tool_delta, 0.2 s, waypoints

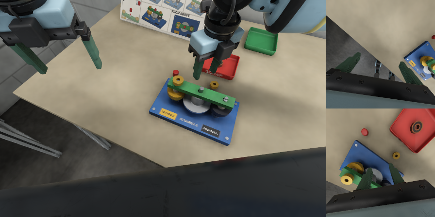R 120 312 304, 1 100 0, 90 0 43, 47. L -205 231 246, 0 100 0, 99 0 13, 110. Camera 416, 0 86 50, 100 0 0

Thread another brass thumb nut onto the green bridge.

R501556555500500432500 L500500500500500500500
